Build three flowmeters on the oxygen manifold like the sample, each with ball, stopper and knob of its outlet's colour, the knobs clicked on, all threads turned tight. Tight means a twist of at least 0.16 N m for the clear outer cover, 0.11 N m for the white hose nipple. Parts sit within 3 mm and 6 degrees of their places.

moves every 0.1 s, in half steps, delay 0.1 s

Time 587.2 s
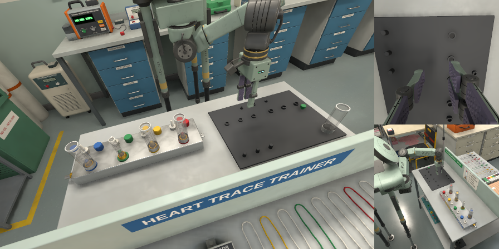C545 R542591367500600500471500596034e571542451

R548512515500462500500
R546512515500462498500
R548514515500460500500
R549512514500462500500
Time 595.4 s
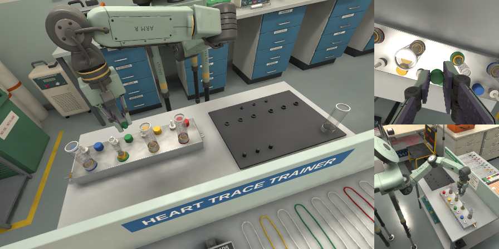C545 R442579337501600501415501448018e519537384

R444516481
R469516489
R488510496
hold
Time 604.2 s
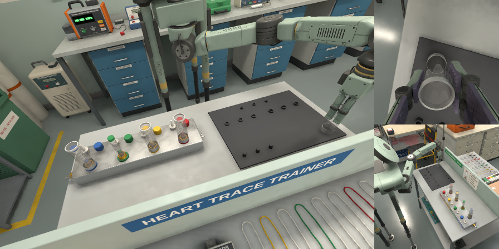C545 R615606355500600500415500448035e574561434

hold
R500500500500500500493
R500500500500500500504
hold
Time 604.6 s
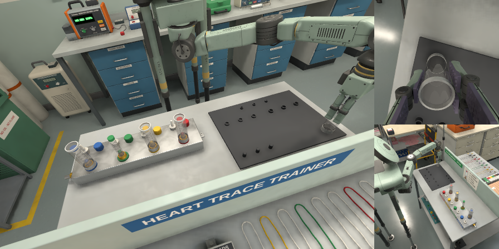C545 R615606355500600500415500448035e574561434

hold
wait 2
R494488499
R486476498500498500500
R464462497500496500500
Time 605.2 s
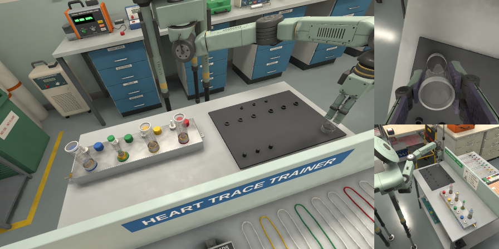C545 R615605355500600500415500448035e574561434

R440458495500492500500
R417458489500490500500
R399460487500488500500
R393466488500488502500e494464513
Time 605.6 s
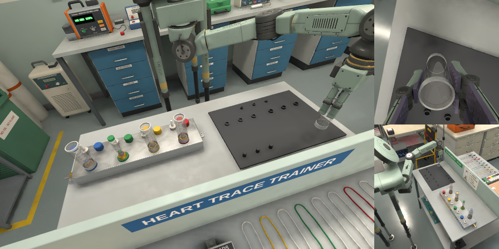C545 R603597354501600500417500444035e574557437

R389466487500486502500e491462507
R389464487502486502500e488466500
R387466485502488502500
R391466485500488502500
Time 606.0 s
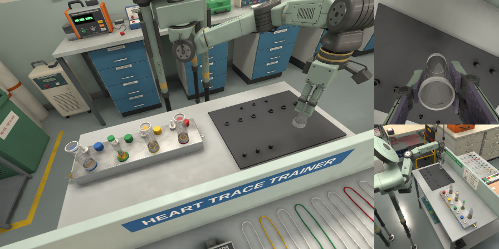C545 R580590351501600500423501436035e572550439

R391466485500486502500
R391464485500486502500
R391466485500488502500e483480467
R391466487500488502500e481484463
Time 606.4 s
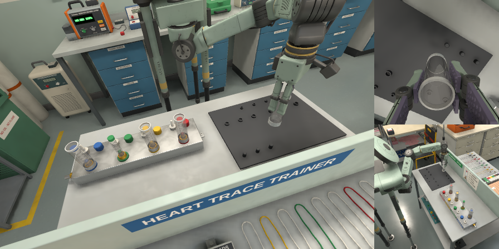C545 R558583348501600500429500429035e569543436

R391466487500488502500
R391466487502488500500
R389466485500486500500
R391466485500486500500
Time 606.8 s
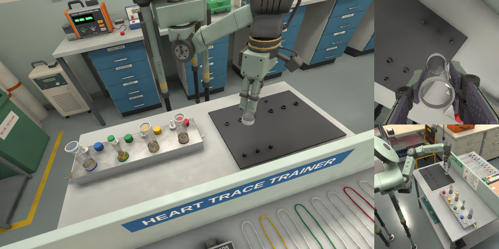C545 R535576346500600500436500423035e564538428

R393466486500488502500e461474453
R393466488500488502500e460484447
R391468487500486502500e459496439
R391472487500486500500e455500434
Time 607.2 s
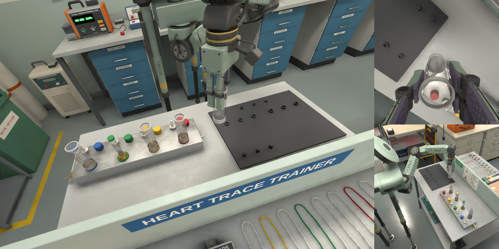C545 R512569343500600500444500417035e555532418

R391478485500488500500e449492440
R389486485500488502500e445498439
R389494487500486502500e441506436
R389500487500486500500e436502442
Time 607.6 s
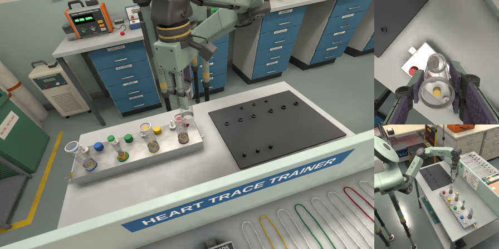C545 R488564340500600500452500412035e544531405

R385502486500486500500
R385502486498486500500
R385502486498488502500e421510445
R387504487500488502500e417520445
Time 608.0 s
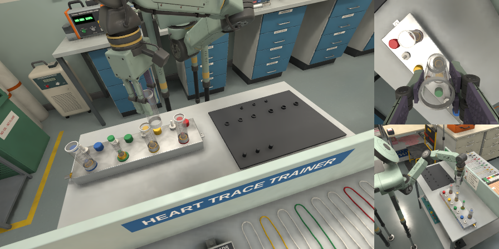C545 R465564337501600501461501408035e529530393

R389506485500486502500e414512454
R395506486498486500500
R405508489498490500500
R432512492498492502500
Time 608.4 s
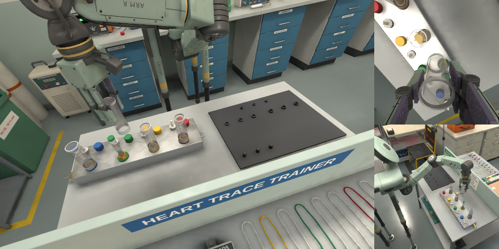C545 R441565334501600501470501404035e511533383

R458510494
R484504498500498502500
hold
R500500500
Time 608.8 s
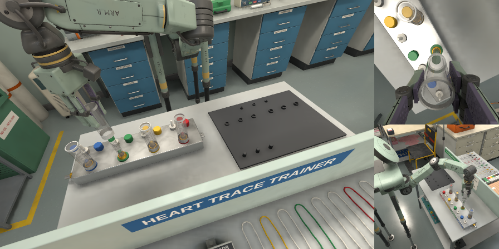C545 R431567333500600500474500403035e502533381

hold
R500506500
R500536500
R502566498
R502580498
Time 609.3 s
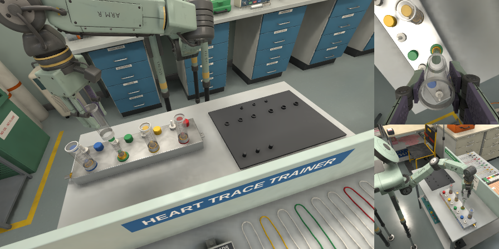C545 R431569333500600500474500403035e503534381

R500574500
R500568500
R500560500500502500500
R502544500500516500500
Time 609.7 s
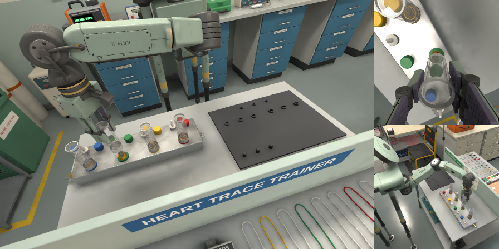C545 R431585333500600500474500403035e508540378

R500524500500530500500
R500512500500536500500
R500508500500538500500
R500506500500538500500
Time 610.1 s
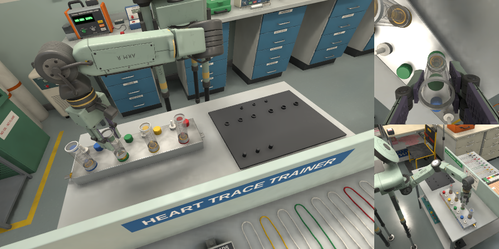C545 R431592333500600500458500409035e509544377

R500504500500538500500
R500504500500538500500
R500506500500538500500
R500504500500538500500
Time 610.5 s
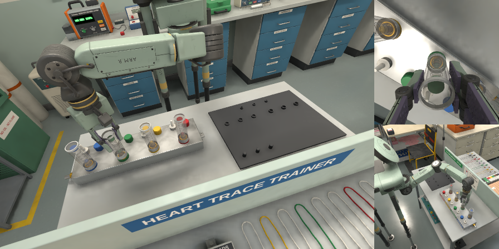C545 R431593333500600500434500425035e509546376

R500504500500536500500
R500502500500522500500
R500502500500508500500
hold
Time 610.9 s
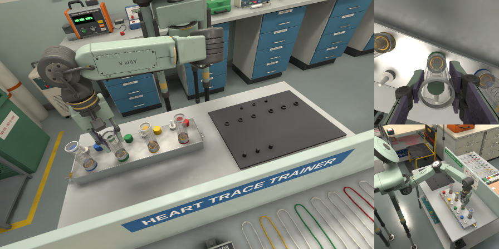C545 R431594333500600500419500441035e509548376

hold
R500502500500544500500e499516494
R500502500500586500500
R500502500500608500500
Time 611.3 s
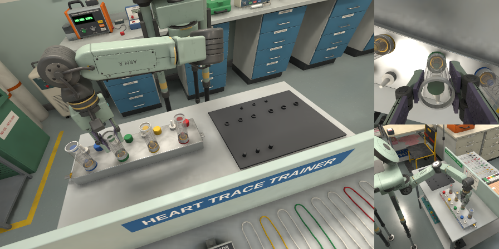C545 R431594333500600500417500444035e509549375

R500502500500608500500
R500502500500612500500
R502502500500610500500
R502502500500610500500e504504501
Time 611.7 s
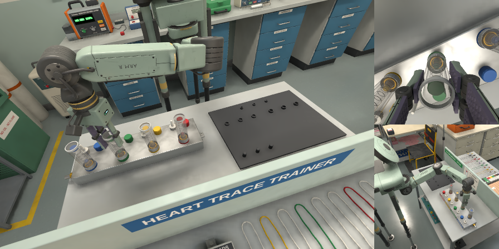C545 R431594333500600500404500527035e509553374

R502502500500606500500e504494503
R502502500500608500500
R502502500500608500500
R502502500500610500500e500500500
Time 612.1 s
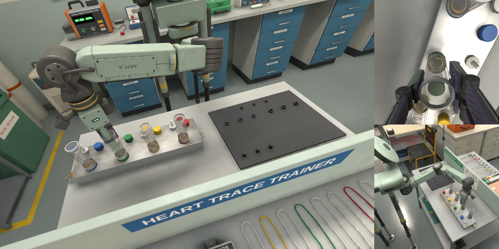C545 R431594333500600500451500587035e509553374

R502502500500608500500e503490505
R502502500500606500500
R502502498500610500500
R502500498500608500500e500508498
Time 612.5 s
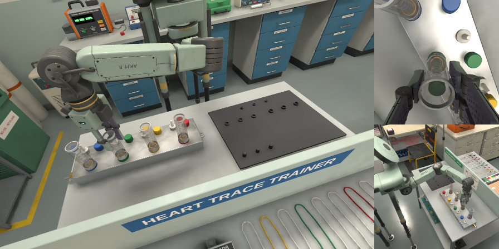C545 R431594333500600500528500596035e509553374

R502500498500610500500e505490505
R502500498500608500500
R502500498500610500500
R502500498500610500500
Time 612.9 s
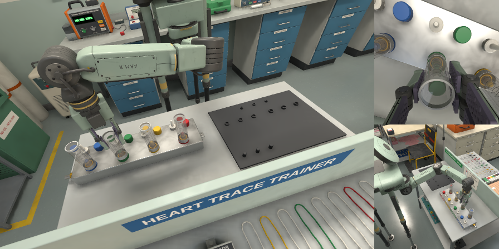C545 R431594333500600500587500549035e509553374

R502500498500608500500e502492502
R500500498500608500500
R500500498500604500500
R500500498500566500500
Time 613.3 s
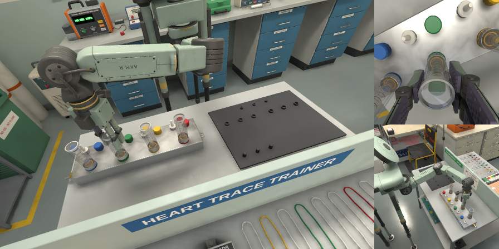C545 R431594333500600500596500473035e509553374

R500500498500526500500
hold
hold
R500500498500500500510
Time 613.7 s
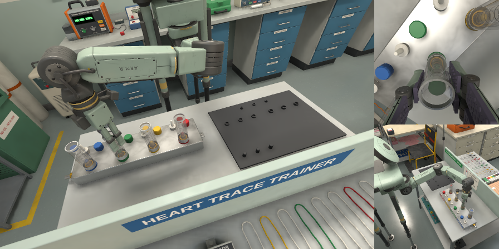C545 R431594333500600500584500446035e509555373

R500500498500500500509
hold
hold
R500500500500492500500
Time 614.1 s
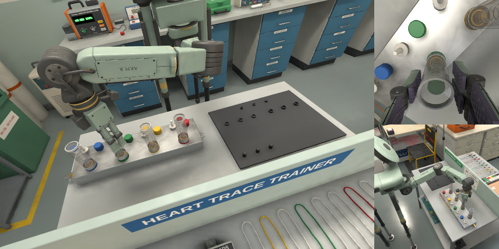C545 R431594333500600500584500445044e509555373

R500500500500454500500
R500500500500412500500e501480506
R500500500500390500500
R500500500500388500500
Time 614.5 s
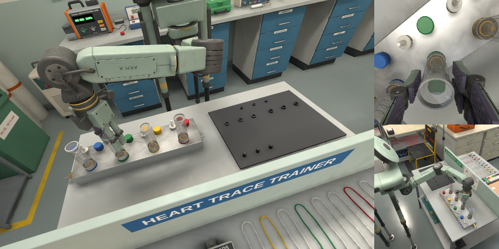C545 R431594333500600500597500475044e509553374

R500500500500388500500
R500500500500386500500
R500498500500386500500
R500500500500388500500
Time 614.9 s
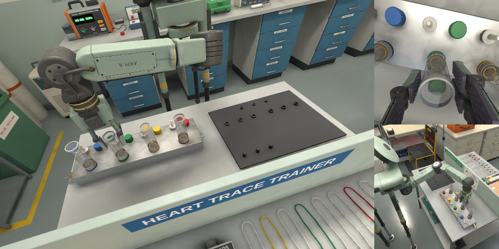C545 R431594333500600500585500553044e509548376

R500500500500386500500
R500500500500386500500
R500498500500386500500e501492504
R500500500500386500500
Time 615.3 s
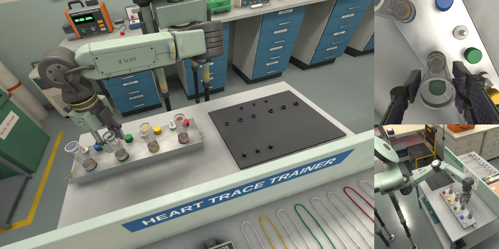C545 R431594333500600500529500596044e509544377

R500500500500388500500e499490504
R500500500500386500500e502504498
R500500500500388500500
R500502500500386500500e500498500
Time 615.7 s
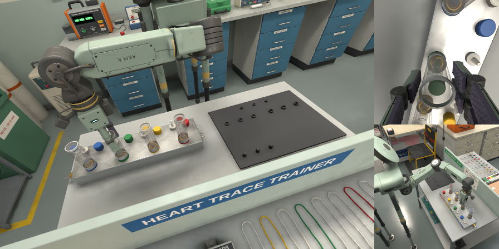C545 R431594333500600500441500581044e509543378

R500500500500386500500e500506498
R500498502500388500500
R500500500500388500500e500502500
R500498500500386500500e500504498
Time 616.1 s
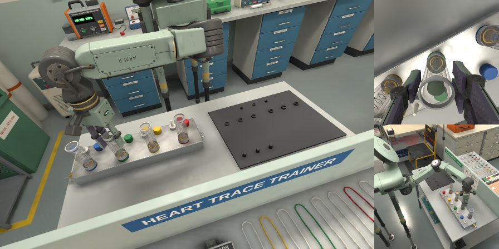C545 R431594333500600500401500512044e509543378

R500502500500386500500
R500500500500388500500e500504498
R500500500500384500500
R500500500500392500500
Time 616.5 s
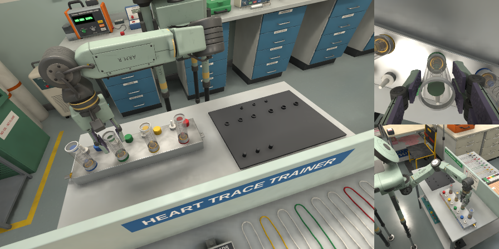C545 R431594333500600500423500436044e509543378

R502500500500432500500e499490504
R500500502500474500500
hold
R500500500500500500486
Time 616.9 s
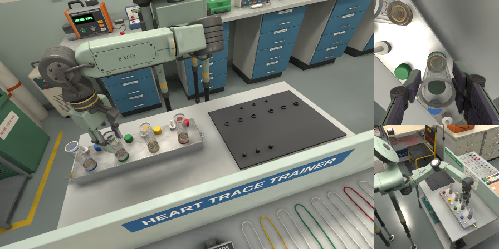C545 R431594333500600500465500406044e509542378

hold
hold
hold
hold
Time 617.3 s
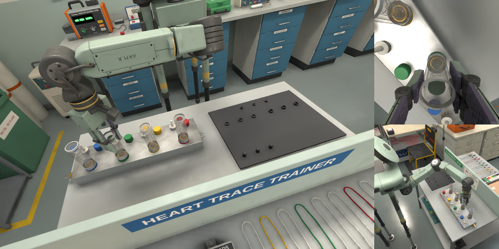C545 R431594333500600500465500406036e509542378

hold
R500500498500508500493
R500500498500546500500
R500500500500588500504
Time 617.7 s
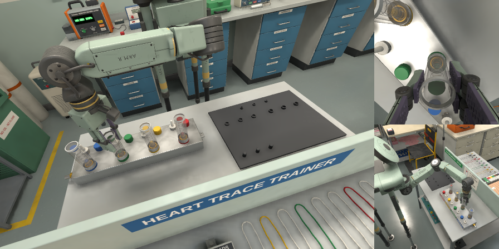C545 R431594333500600500463500407035e509542378

R498500500500610500500
R500500500500612500500
R500500500500614500500
R500500500500616500500
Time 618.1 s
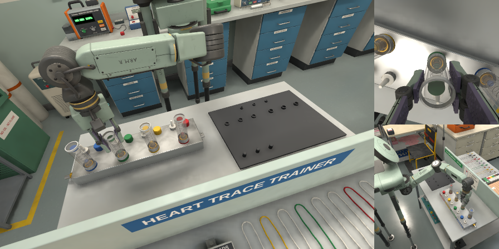C545 R431594333500600500412500452035e510546376

R500500500500614500500
R500500500500612500500
R500500500500612500500
R500500500500614500500
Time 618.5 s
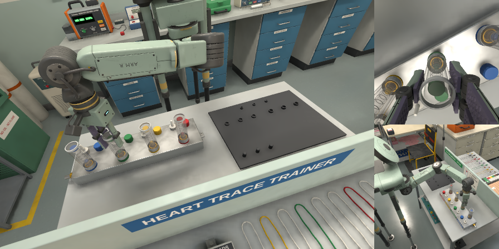C545 R431594333500600500405500532035e509551375

R500500500500614500500
R500500502500614500500e500500500
R502500500500612500500
R502500500500614500500
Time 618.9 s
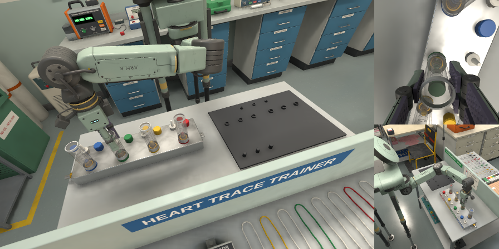C545 R431594333500600500459500591035e509553374

R502500500500614500500
R502500500498614500500e504494503
R502500500498614500500e503486505
R502500500498614500500
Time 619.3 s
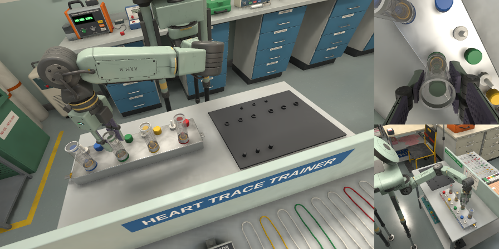C545 R431594333500600500539500592035e509554374

R502500500500614500500
R502500500500614500500e500498500
R502500498500616500500e503488505
R502500498500614500500
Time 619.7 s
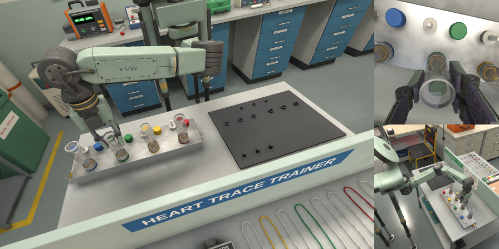C545 R431594333500600500590500544035e509554374

R502500498500614500500
R502500498500606500500
R502500498500568502500
hold
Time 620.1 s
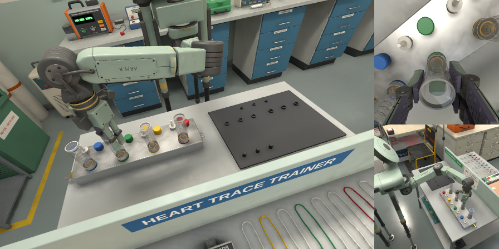C545 R431594333500600500590500456035e509555373

R500500498500504500500
hold
hold
R502500498500498500510
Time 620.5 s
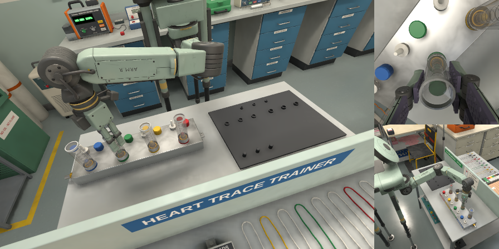C545 R431594333500600500584500445035e509556373

R502500498500498500509
hold
hold
R498500500500492500500
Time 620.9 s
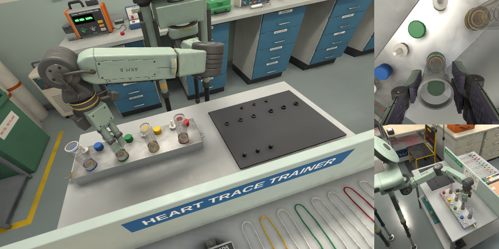C545 R431594333500600500584500446044e509556373

R498500500500454500500
R500500500500414500500
R500500500500392500500
R500500500500386500500
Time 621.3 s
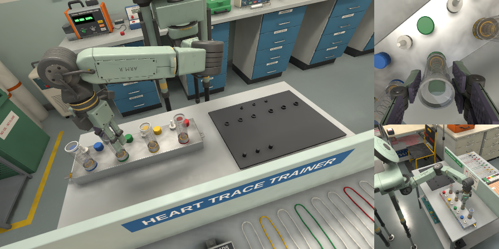C545 R431594333500600500594500465044e509554374

R500500500500388500500
R500500500500386500500
R500500500500386500500
R500500500498388500500
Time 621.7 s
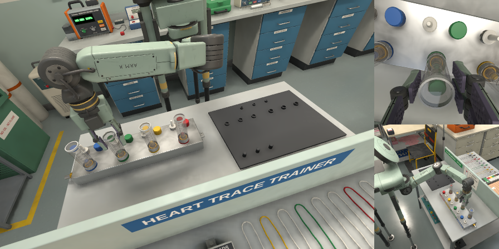C545 R431594333500600500584500554044e509550375

R500500500500386500500
R500500500500386500500
R500500500500386500500
R500500500500386500500
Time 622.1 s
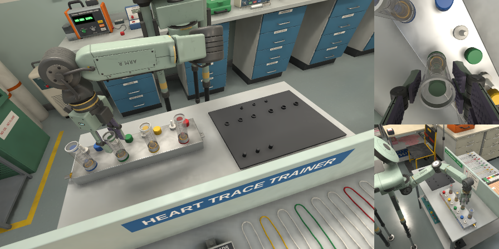C545 R431595333500600500519500598044e509546376

R500498500500384502500e501490504
R500500500500386500500e500500500
R500500500500386500500
R500500500500386500500e500504498
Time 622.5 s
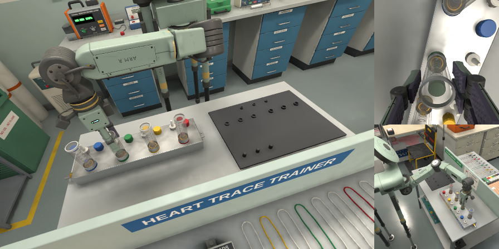C545 R431594333500600500441500581044e509544377

R500498500500388500500
R500502500500388500500e500506498
R500500500500386500500e500504498
R500500500500388500500
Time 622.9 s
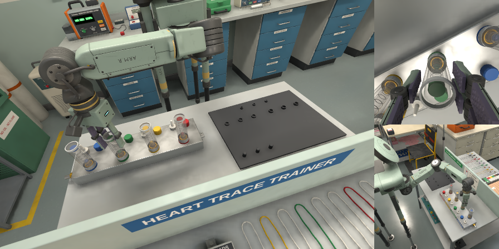C545 R431595333500600500402500522044e509543377

R502500500500384500500e500498500
R500500500500386500500e500504498
R500500500500386500500
R500500500500394500500e498504498
